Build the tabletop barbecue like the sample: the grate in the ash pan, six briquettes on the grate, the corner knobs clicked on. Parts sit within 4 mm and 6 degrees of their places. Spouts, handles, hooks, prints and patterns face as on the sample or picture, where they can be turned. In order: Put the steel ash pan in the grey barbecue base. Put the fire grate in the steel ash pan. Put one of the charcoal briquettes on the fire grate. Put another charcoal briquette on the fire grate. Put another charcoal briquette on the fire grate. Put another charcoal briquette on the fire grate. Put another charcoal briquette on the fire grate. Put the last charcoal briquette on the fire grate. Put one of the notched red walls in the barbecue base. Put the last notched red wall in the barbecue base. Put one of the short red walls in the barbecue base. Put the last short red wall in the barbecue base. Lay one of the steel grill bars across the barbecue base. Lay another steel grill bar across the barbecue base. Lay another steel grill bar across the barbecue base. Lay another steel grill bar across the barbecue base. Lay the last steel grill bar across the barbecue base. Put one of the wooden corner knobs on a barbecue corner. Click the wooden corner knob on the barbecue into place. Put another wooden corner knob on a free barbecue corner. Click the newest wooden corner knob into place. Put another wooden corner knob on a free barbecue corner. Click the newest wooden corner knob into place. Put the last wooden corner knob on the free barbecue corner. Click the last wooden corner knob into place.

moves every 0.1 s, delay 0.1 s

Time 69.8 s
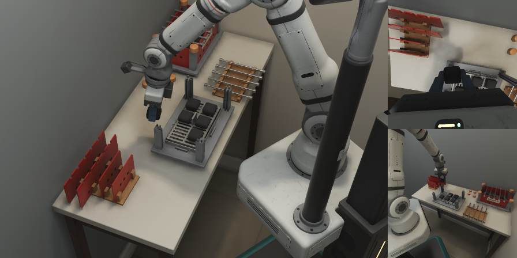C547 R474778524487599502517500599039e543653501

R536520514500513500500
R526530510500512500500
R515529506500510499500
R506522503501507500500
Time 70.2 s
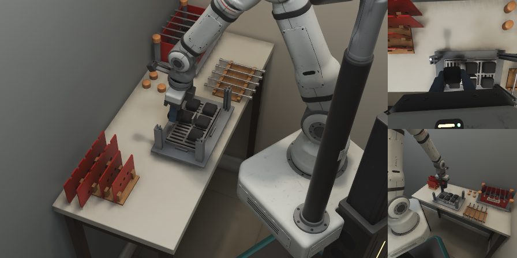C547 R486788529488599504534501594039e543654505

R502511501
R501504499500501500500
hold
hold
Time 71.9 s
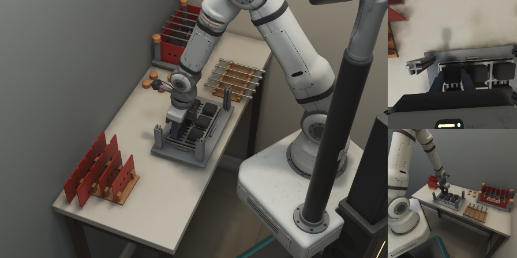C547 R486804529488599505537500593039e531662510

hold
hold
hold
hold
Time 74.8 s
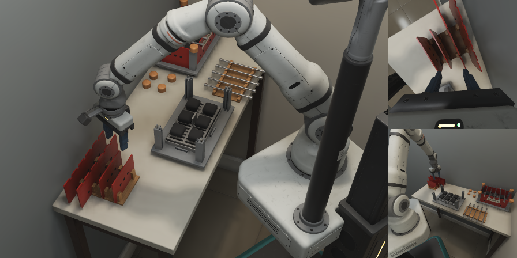C547 R442786499497600501422497563052e517669492

R477508484500483499500
R478508484500483499500
R481507487499485499500
R486505490499489499500
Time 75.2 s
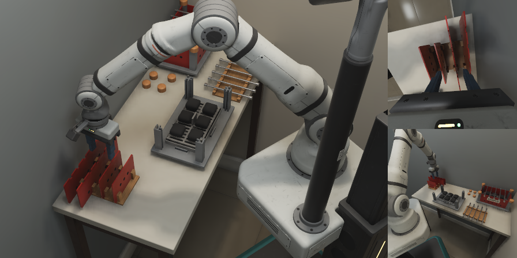C547 R433789492499600500409499542052e509676489

R491503494500494500500
R496501497500498500500
hold
hold
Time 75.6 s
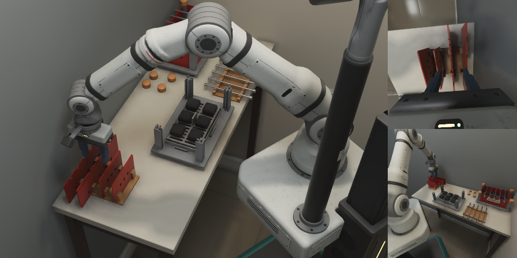C547 R431790490500600500407500537052e507678488

hold
R501511501500500500470
R501523501
R500527500
R500523500
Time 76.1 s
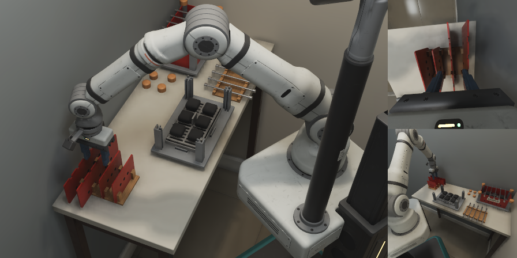C547 R431797491500600500407500537040e505682489

R501513500
hold
hold
hold
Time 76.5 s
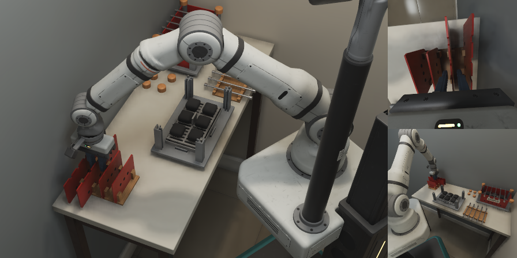C547 R431801491500600500407500537022e503684489

R500500500500500500478
hold
hold
hold
hold
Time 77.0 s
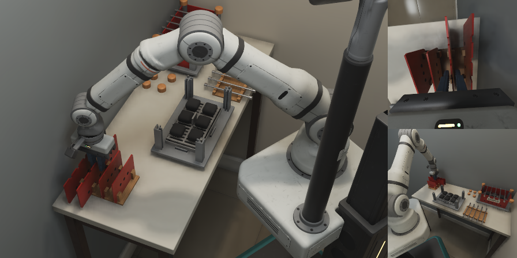C547 R431801491500600500407500537006e503684489

hold
R500493500
R500481500
R500466500
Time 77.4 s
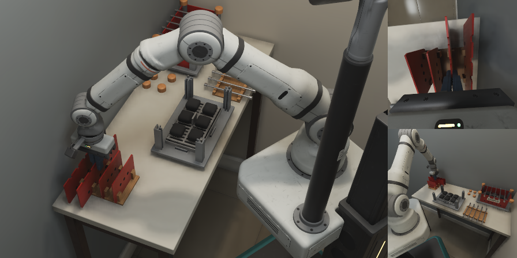C547 R431800491500600500407500537003e505682489

R501453500
R507450504
R520454510
R533463516
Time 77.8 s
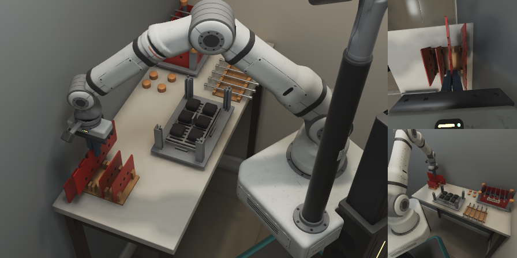C547 R433782492500600500407500537003e514671489

R541471521
R546480523
R548486524
R549490524
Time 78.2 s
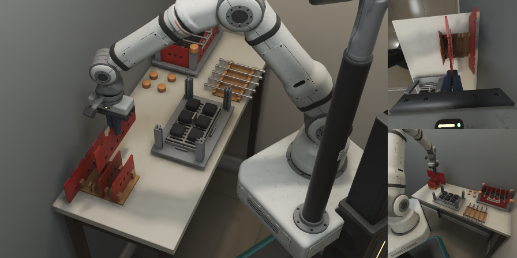C547 R451771501500600500407500537003e530659493

R549492524
R550494525
R550495525
R550497525
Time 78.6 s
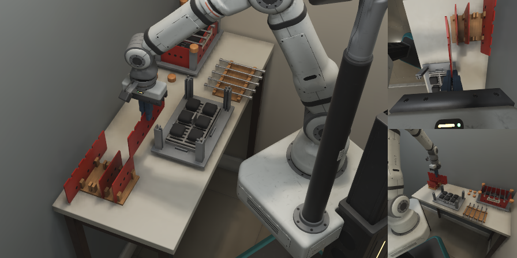C547 R472768511500600500407500537003e546651495

R549498525
R549499525
R549499525
R549500524
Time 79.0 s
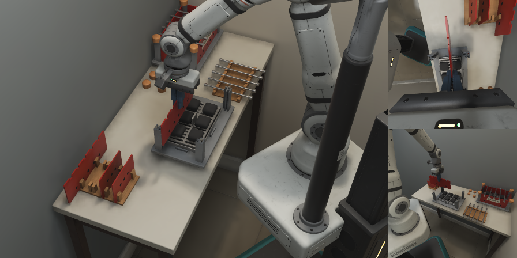C547 R493768522500600500407500537003e560646496

R548501524
R542502521
R532501516
R519500510
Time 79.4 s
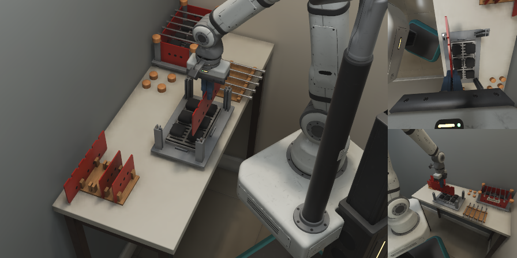C547 R512769532500600500407500537003e569644496

R508499505
hold
hold
hold
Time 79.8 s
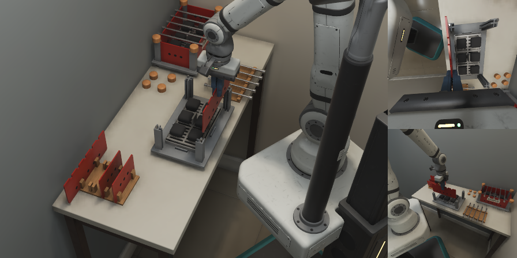C547 R516769534500600500407500537003e570644496

hold
R500508500
R500517500
R500517500
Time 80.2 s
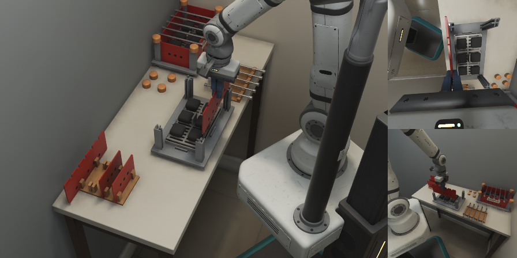C547 R516773534500600500407500537003e567645498

R500512500
R500511500
R500513500
R500521500
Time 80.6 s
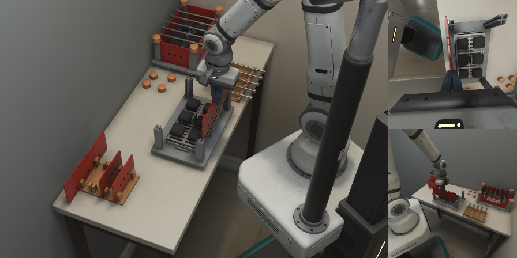C547 R516779534500600500407500537003e562646501

R500528499
R500532499
R500530500
R501524500
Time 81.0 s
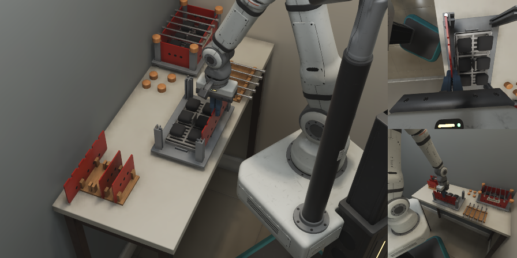C547 R515793534500600500407500537003e551651509

R501516500
R500507500
hold
hold
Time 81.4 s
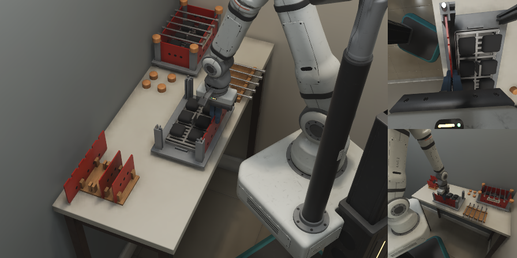C547 R516797534500600500407500537003e547654512

hold
R501499499500500501528
hold
hold
R500499500
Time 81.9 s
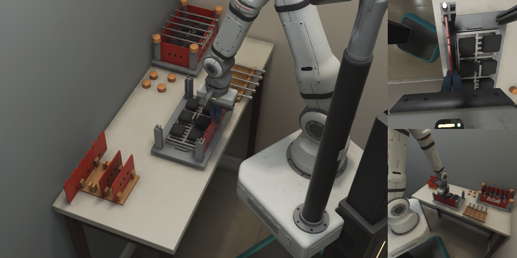C547 R516797533499600500407499537007e548653512

hold
hold
hold
hold
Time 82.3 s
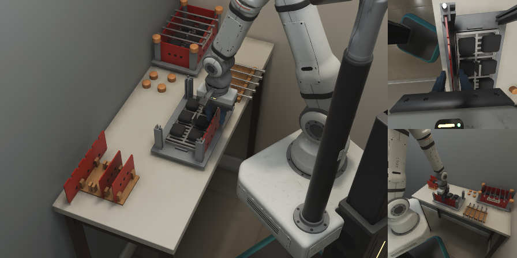C547 R516797534499600500407499537031e548653512

R500494500
R500483500
R495473498
R487467494
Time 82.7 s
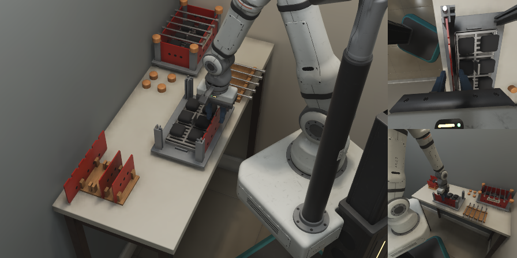C547 R515792534499600500407499537031e553650508

R474471489
R462481483
R454491480
R451497479500500501500
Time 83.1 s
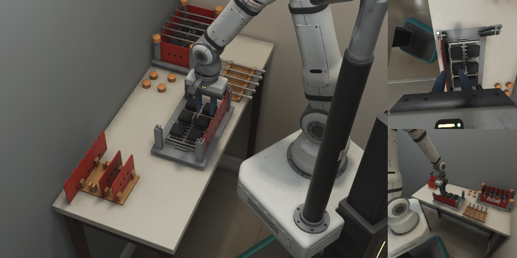C547 R503782528499600500407499537031e552649502

R451500479
R452501479
R451502479500500501500
R451502479
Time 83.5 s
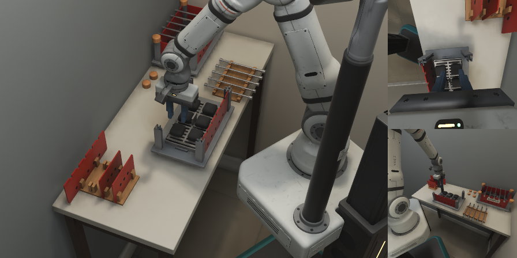C547 R482782519499600501407499537031e540654499

R452503479
R452504479500500501500
R452505479
R452505479
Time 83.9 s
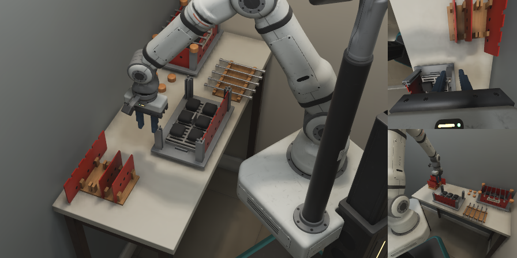C547 R461783510498600501407498537031e527661496

R452505479500500502500
R452505479
R453505479
R454506480
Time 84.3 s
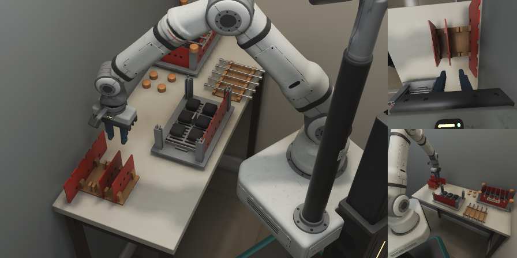C547 R440786500497600501407497537031e514671492

R460505483500500501500
R471504487
R483502492
R493501497
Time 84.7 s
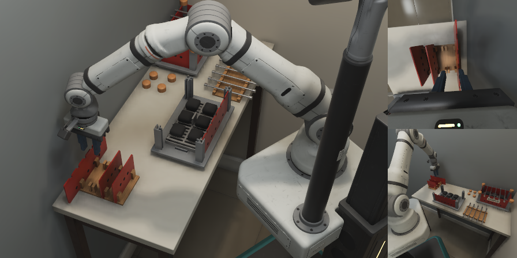C547 R425788494497600501407496537031e506680490

hold
hold
hold
R500511500
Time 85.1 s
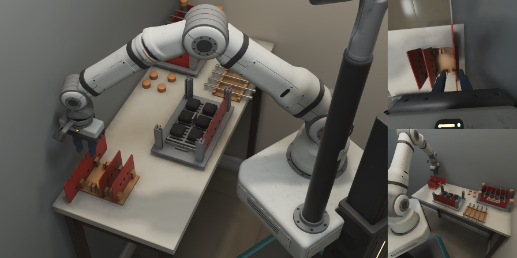C547 R424788493496600501407496537031e506680490

R499523500
R499527500
R499522500
R500512500
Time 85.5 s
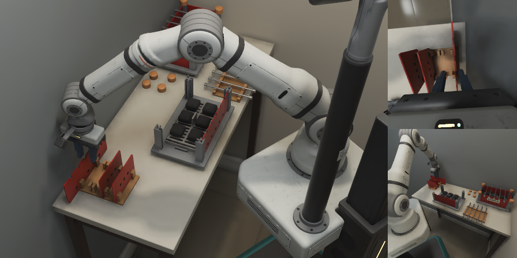C547 R424797493496600501407496537031e502685490

R500504500
hold
hold
R500499500500499501469
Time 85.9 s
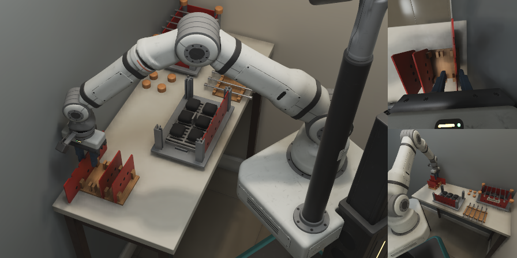C547 R424799493496600501407496537031e502686490

hold
R500500500500500500500
hold
hold
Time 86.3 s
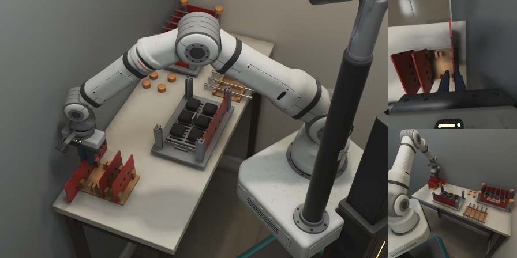C547 R423799494495600501407495537004e502686490

hold
R501498500
R502489500
R503477500
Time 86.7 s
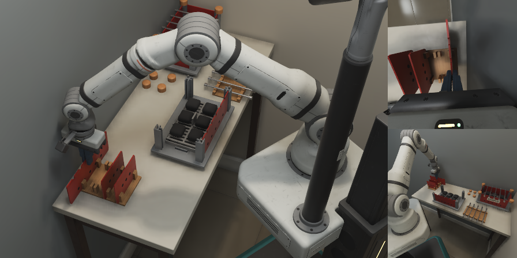C547 R424798494496600501407496537003e502685490

R506464502
R510458507
R520460517500500499500
R529467525
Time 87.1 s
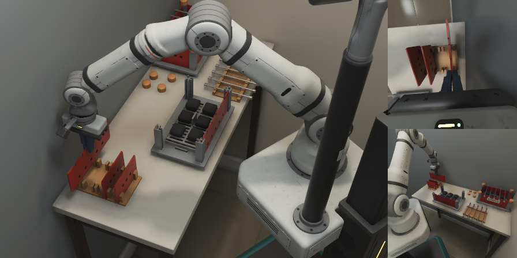C547 R428782497496600501407496536003e511675491

R534475530
R535479531
R536481532500500499500
R536482533
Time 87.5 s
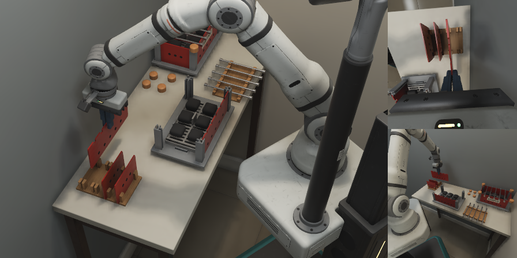C547 R443773510497600501407497536003e523664496

R537484533500500499500
R537486533
R537488533500501499500
R537489534499501499500
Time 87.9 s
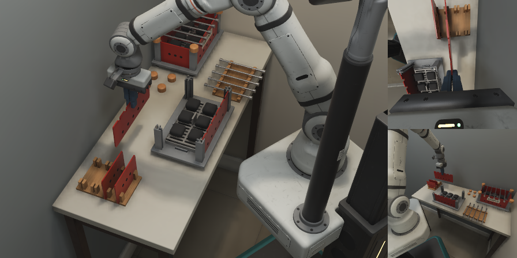C547 R459767525498600501407498537003e535657501

R538490534499500499500
R538491534500500499500
R537494533
R534498531500500499500
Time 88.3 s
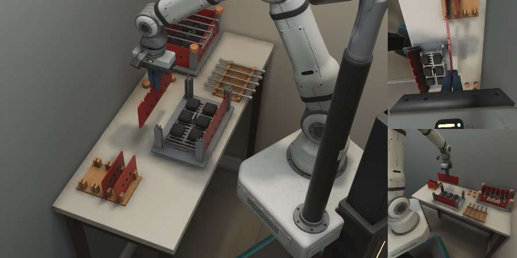C547 R475764539499600500407499537003e545653505

R526503524
R516506515
R507504506
hold
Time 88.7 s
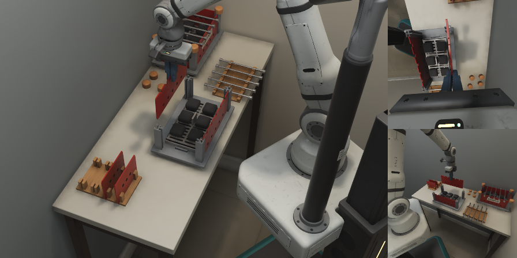C547 R483766546499600500407500537003e548652508

hold
R500499500
hold
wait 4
R500508500
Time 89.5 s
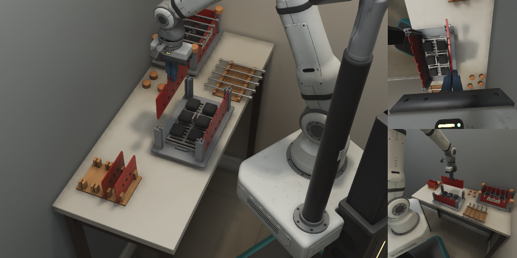C547 R483767547499600500407500537003e548652508

R500517500
R500517499
R501512499
R501511499
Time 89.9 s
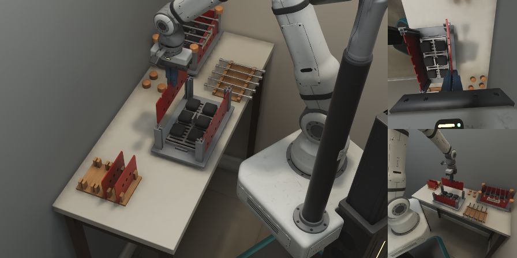C547 R483773547499600500407500537003e544654510

R500513500
R500521500
R500528500
R501532500
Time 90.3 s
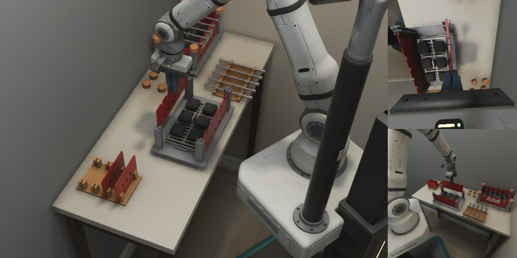C547 R483781546499600500407499537003e539657513

R500531500
R500524500
R500515499
R501506499
